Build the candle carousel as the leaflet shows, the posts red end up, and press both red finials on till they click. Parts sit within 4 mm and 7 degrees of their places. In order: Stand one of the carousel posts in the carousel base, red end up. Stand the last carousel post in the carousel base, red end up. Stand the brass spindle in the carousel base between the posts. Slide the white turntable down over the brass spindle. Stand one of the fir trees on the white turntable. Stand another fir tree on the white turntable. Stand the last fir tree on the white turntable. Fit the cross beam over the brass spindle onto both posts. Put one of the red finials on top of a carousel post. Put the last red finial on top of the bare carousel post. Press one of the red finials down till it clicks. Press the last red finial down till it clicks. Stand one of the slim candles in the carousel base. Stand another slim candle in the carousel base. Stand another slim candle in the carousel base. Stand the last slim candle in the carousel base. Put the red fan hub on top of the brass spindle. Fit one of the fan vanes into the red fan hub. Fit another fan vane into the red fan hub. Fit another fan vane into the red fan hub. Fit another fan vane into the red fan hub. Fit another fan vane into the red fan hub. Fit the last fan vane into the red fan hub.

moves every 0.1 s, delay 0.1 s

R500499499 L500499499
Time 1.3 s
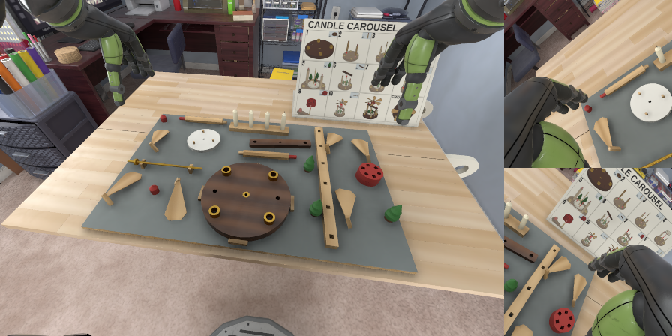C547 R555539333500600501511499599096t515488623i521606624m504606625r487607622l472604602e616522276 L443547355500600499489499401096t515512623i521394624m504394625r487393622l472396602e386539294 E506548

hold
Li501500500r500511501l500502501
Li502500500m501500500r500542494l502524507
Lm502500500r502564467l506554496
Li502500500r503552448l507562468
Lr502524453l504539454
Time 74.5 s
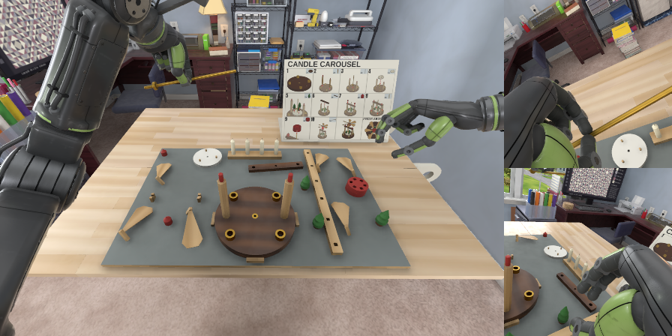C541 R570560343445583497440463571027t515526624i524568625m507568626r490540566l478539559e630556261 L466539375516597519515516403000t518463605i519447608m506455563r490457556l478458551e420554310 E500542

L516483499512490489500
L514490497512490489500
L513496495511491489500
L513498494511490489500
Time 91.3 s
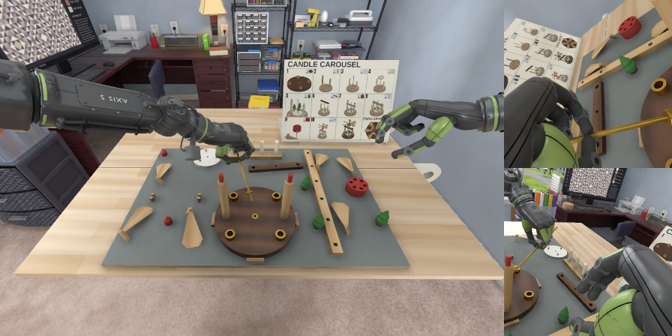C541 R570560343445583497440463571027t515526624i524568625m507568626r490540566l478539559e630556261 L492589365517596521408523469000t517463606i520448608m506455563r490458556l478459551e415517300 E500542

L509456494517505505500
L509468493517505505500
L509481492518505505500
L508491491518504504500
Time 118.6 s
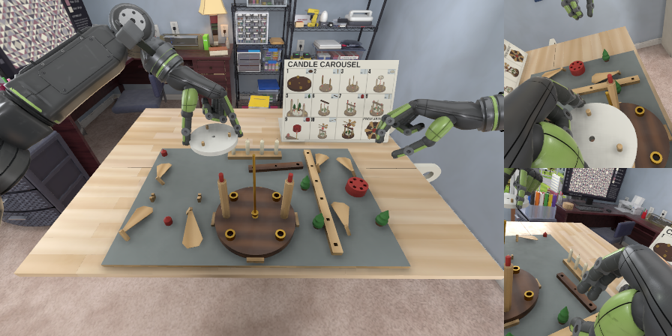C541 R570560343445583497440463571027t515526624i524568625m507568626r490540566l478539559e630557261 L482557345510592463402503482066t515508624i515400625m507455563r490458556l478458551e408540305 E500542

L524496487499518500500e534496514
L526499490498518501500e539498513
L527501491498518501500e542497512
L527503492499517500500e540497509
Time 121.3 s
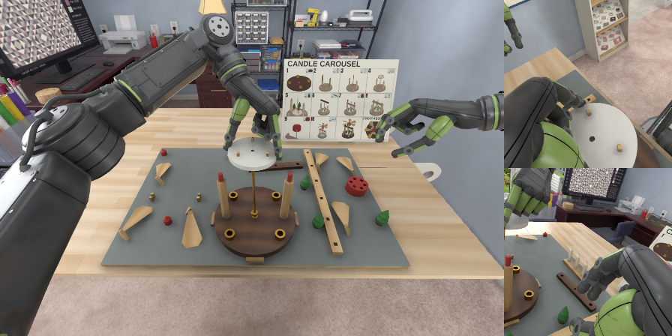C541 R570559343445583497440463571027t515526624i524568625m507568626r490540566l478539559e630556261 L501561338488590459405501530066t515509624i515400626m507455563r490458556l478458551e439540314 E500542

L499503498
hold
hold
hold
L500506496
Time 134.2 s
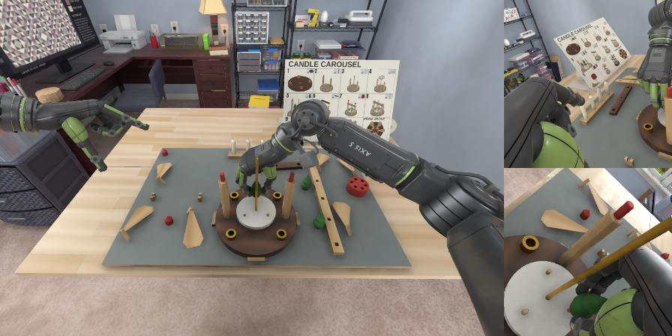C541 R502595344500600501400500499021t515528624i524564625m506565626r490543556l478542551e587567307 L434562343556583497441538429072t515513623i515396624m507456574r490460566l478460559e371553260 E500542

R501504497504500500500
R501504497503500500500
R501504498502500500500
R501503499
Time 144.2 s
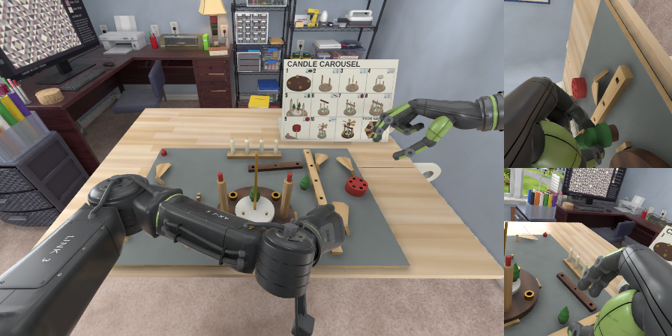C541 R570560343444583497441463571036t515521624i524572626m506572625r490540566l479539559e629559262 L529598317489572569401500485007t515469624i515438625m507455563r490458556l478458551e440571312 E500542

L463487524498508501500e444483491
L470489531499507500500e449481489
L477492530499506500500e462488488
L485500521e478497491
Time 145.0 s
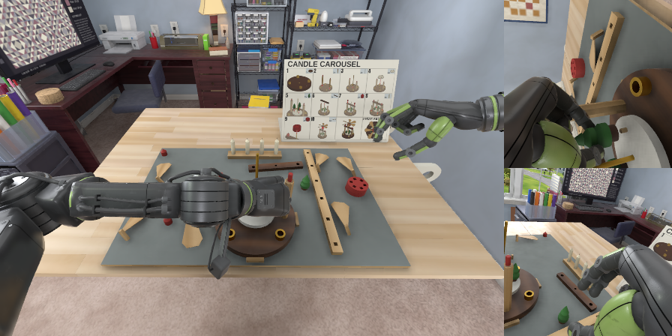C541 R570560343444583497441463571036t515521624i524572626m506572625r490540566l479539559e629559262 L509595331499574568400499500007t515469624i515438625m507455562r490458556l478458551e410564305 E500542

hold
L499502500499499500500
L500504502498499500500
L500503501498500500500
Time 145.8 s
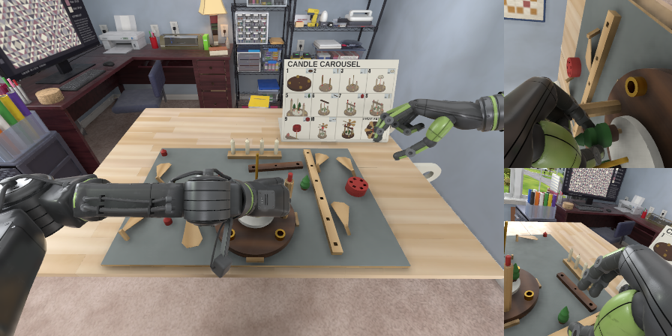C541 R570560343445583497441463571036t515521624i524572626m506572625r490540566l479539559e629559262 L510597332499575566400498499007t515469624i515438625m507455562r490458556l478458551e411565305 E500542

L499505499
L499503499
Lt502487497r500499499
hold
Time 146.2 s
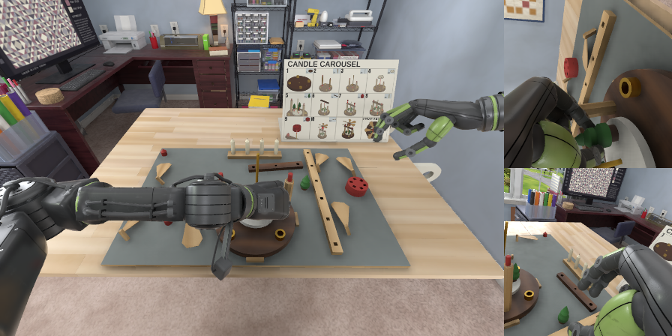C541 R570560343445583497441463571036t515521624i524572626m506572625r490540566l479539559e629559262 L510599332499575566400499500007t515469624i515438625m507455562r490458556l478458551e411567305 E500542

hold
Lt501494498i501506498
Lt500500499i500501500r500501500
Lt500502500i500498500
Lt500504500i500496500
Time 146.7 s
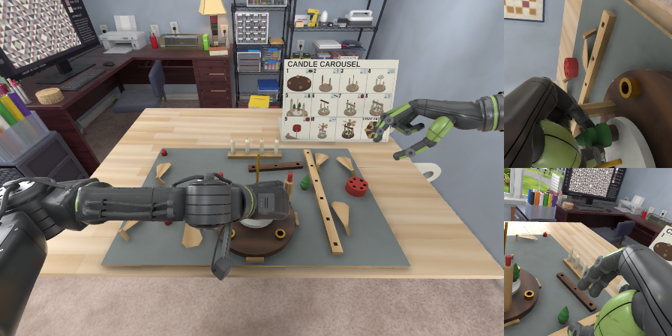C541 R570560343445583497441463571036t515521624i524572626m506572625r490540566l479539559e629559262 L510599332499575566400499500008t515469624i515437625m507455562r490457556l478458551e410567305 E500542

Lt500507500i500493500m500500502r500501502l500501501
Lm500503504r500501503l501503503
Li500497500m499502507r500501507l501502505
Lt501501500m499502508r500501506
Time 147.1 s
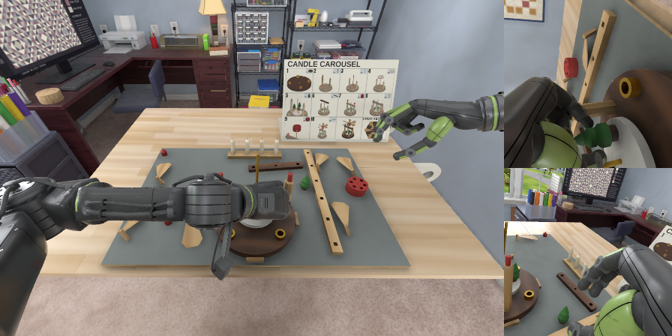C541 R570560343445583497441463571036t515521624i524572626m506572625r490540566l479539559e629559262 L510599332499575566400499500018t515476624i515431626m507456564r490459558l478460552e410567305 E500542

hold
Lm500500502r500500502l500500502
Lm500499502r500500502
Ll500500502
Lr500500502
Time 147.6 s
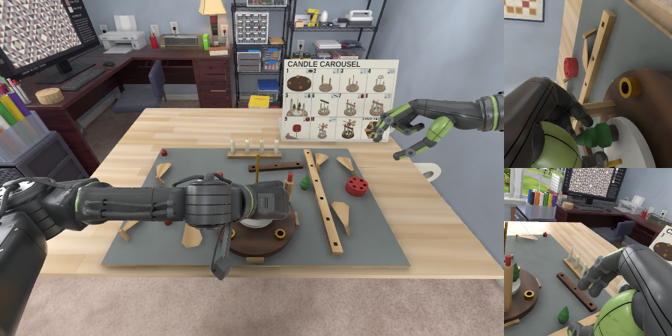C541 R570560343445583497441463571036t515521624i524572626m506572625r490540566l479539559e629559262 L510599332499575566400499500018t515477624i515430626m506457572r490460564l478461557e410567305 E500542

Rt500499500i499502500 Lm500499502l500500502
Rt500493501i498510501m499492496
Rt500481501i496522501m499479480
Rt500472500i495527499m500472461
Rt500475498i494523497m501481456 Ll501500500
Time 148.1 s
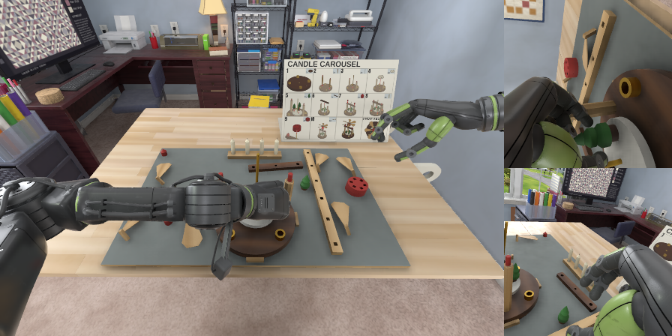C541 R570560343445583497441463571044t515514625i522583627m505563619r490540566l479539559e629559262 L510599332499575566400499500019t515477624i515430626m506456574r490460566l478461559e410567305 E500542

Rt501484497i495513496m501493471
Rm501499490
Rm500500497
Rt500499500m500500498
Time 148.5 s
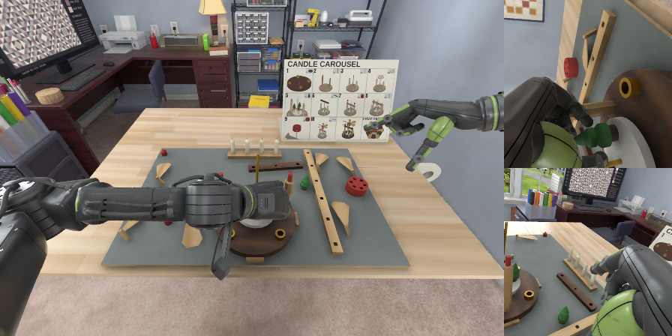C541 R570560343445583497441463571069t515489623i516603625m506544576r490540566l479539559e629559262 L510599332499575566400499500019t515477624i515430626m506456574r490460566l479461559e410567305 E500542

hold
R501500500501500499500t500512501i500492500 L499497496
R506504502504499496500t500506502i500498501 L499488489
R510508504507498492500t500503501i499500500 L499480482
R510512506509497489500t500510500i500492500 L497475480499499500500
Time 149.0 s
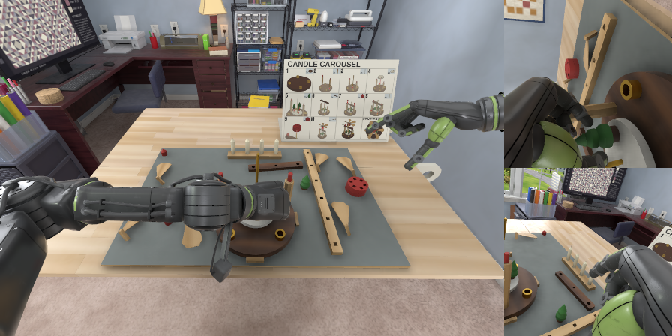C541 R572561344447585499439462570060t515495625i516597626m506544574r490540566l479539559e629559262 L510597330499575566400499500019t515477624i515430626m506456574r490460566l479461559e411566305 E500542

R506515507511496488500t500510500i500490500 L493471482497498500500
R496518506511496487500t500509499i500490499 L483465489492495500500
R486519505511496487500t500507499i500492499 L474459495488492500500
R481519505512496487500t500510500i500489500 L470456497486491500500
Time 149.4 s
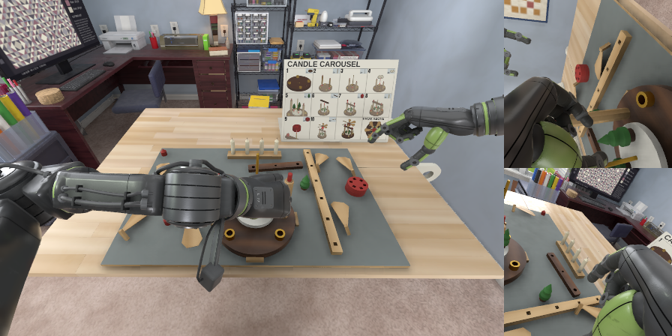C541 R574568348462592511429464561048t515504625i515589626m506544574r490540566l479539559e629560263 L506585323496579561400498496019t515477624i515430626m506456574r490460566l479461559e409558306 E500542

R479520505512497487500t500512500i500487500 L470457497485491499500e484468490
R478520504512497487500t500511500i500488500 L469461498485491498500
R477520503511496487500t500509500i500495500 L468467501485491498500
R476518503511496487500t500508500i500495500 L468478504485490496500
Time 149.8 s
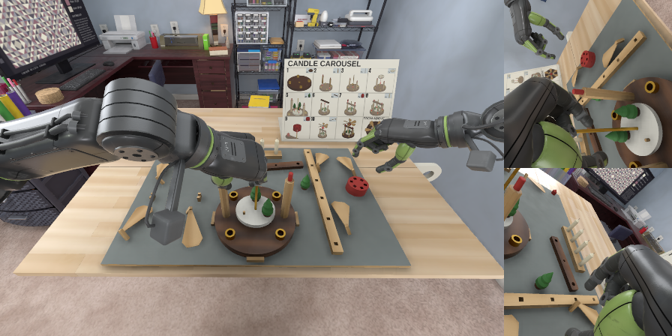C541 R567577351480594526420469551029t515516625i515575625m506544574r490540566l479539559e628562264 L493567321491590542402498483019t515477624i515430626m506456574r490460566l479461559e402545301 E500542

R475517502512496487500t500500499 L467488507486490494500
R473516501512496487500t500499500i500499500 L466495509486491493500
R473516501511496487500t500502500i500498500 L465498510487491493500
R473516501511495488500t500500501e491507514 L463499511488491492500
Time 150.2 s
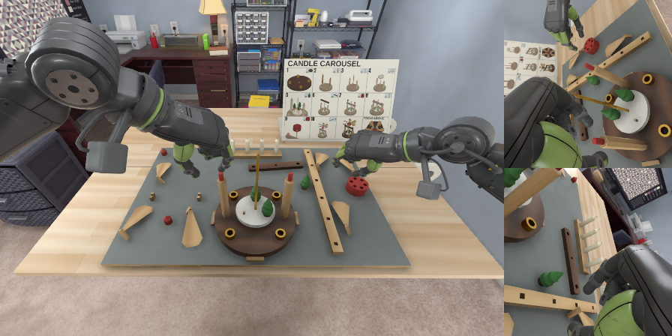C541 R557586353496591542411478541022t515520624i515571625m506544574r490540566l479539559e626565268 L479561324494598520405500469019t515477624i515430626m506456574r490460566l479461559e392545294 E500542

R474516501511495488500t500502500i500497500e490507515 L460499513488491490500
R474515501511496487500t500502500i500499500 L456499515490491489500
R474516500511496487500 L453499517491491488500
R477514500510496489500 L453499517492491488500
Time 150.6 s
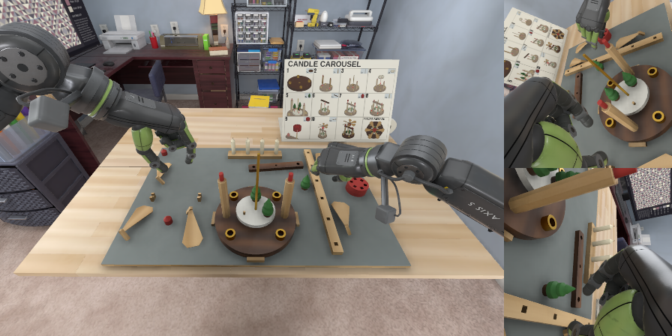C541 R546593355509582556406489532020t515522625i516569626m506544574r490540566l479539559e622569275 L463561329507600502411508456019t515477624i515430626m506456574r490460566l479461559e382551282 E500542

R481511501509497491500 L456500516493491487500
R486508500507498493500 L464500515494491486500
R492505499504498496500 L472500514496491486500
R497502499502499498500 L478500512498491486500e492502483
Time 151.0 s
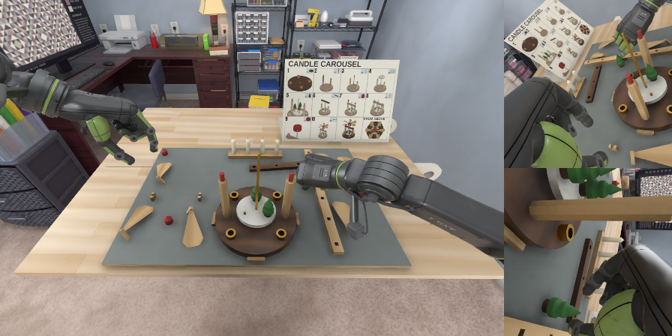C541 R538598356518572567404499527018t515524625i516570626m506544574r490540566l479539559e617575280 L445561336528596493421520442019t515477624i515430626m506456574r490460566l479461559e375555271 E500542

L482500510498491486500
L485500509499492487500
L488500507499494489500
L492499505499496493500
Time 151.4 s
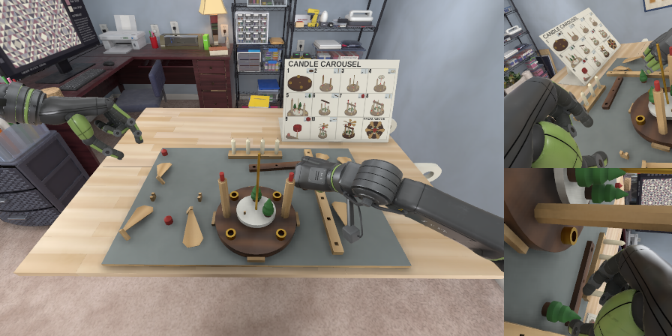C541 R537599356518570569403500526018t515524625i516570626m506544574r490540566l479539559e616576281 L437561342549587496435533432019t515477624i515430626m506456574r490460566l479461559e372556264 E500542

L495499503500497496500
hold
hold
L502499498500500500500
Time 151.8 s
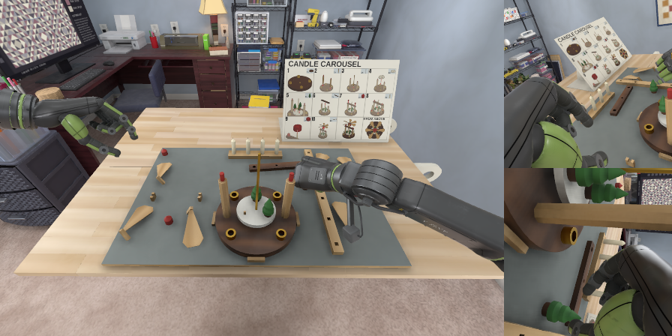C541 R537599356518570569403500526018t515524625i516570626m506544574r490540566l479539559e616576281 L434561344556583498441538429019t515477624i515430626m506456574r490460566l479461559e372557262 E500542

L501499499
R501499499
R502500499
hold
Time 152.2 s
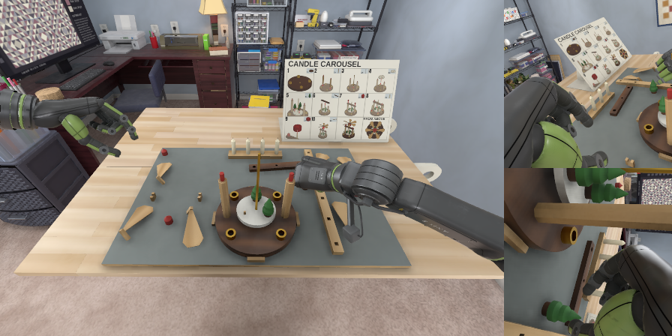C541 R537599356518570569403500526018t515524625i516570626m506544574r490540566l479539559e616576281 L434561344556583497441538429019t515477624i515430626m506456574r490460566l479461559e371557262 E500542

R502499499
hold
hold
R503506506
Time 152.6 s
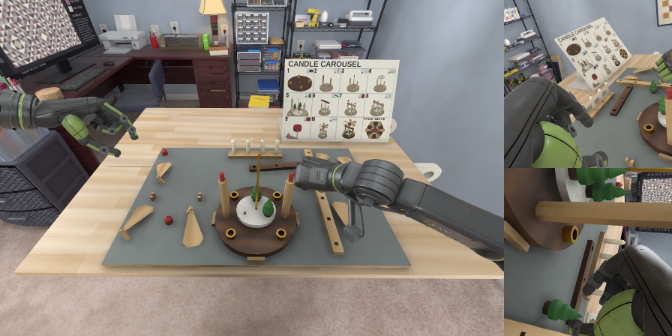C541 R537599356518570569403500526018t515524625i516570626m506544574r490540566l479539559e616576280 L434561344556583497441538429019t515477624i515430626m506456574r490460566l479461559e371557262 E500542

R504513512
R504514513
R504512511
R504511510
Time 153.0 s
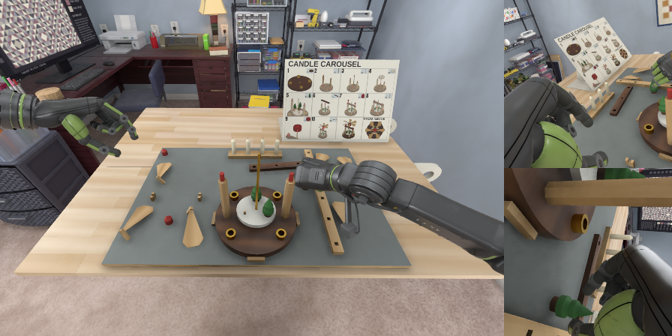C541 R539604361519571568403500526018t515524625i516570626m506544574r490540566l479539559e615578280 L434561344556583497441537429019t515477624i515430626m506456574r490460566l479461559e371557262 E500542

R504510509
Re499499502
R501501500
hold
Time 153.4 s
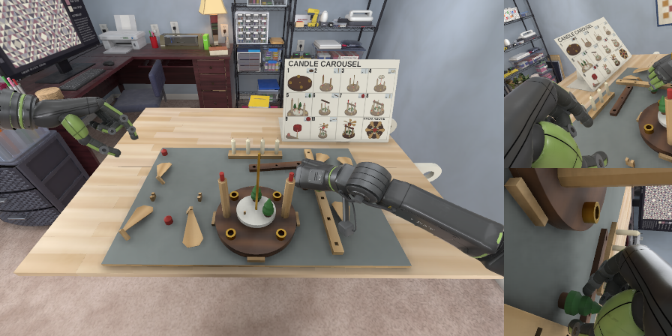C541 R540607364518571568403500526018t515524625i516570626m506544574r490540566l479539559e614579281 L434561344556583497441537429019t515477624i515430626m506456574r490460566l479461559e371557262 E500542

hold
Rt500505500i500495500
hold
Rt500505500i500495500
Rt500505500i500494500
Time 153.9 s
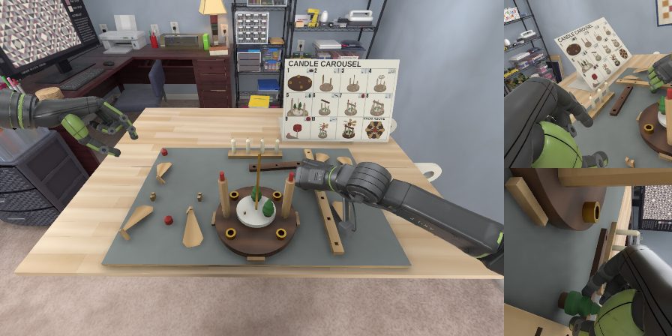C541 R540607364518570569403500526012t515528625i516566626m506544574r490540566l479539559e614578281 L434561344556583497441538429019t515477624i515430626m506456574r490460566l479461559e371557262 E500542

Rt500505500i500494500
Rt499500500i500498500
Rt500505498i500495498m500500499
Rt501509497i501491497m500500497r500500497l500500498
